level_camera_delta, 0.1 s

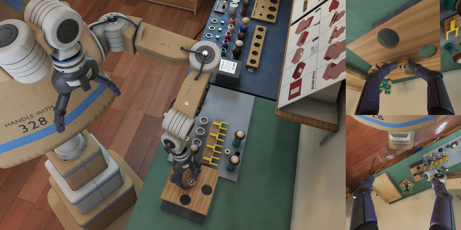R -173 547 368, 2 100 -2, 75 0 66, 126, tips 0 -74 146, 0 74 147. L 89 991 362, 27 93 -26, 68 1 73, 20, tips 0 17 145, 0 -19 146. Base. Camera 1151, 2 84 54, 100 -2 0

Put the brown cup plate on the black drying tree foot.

R500500500 L500500500500500500485t500487495i500521491 B500500500
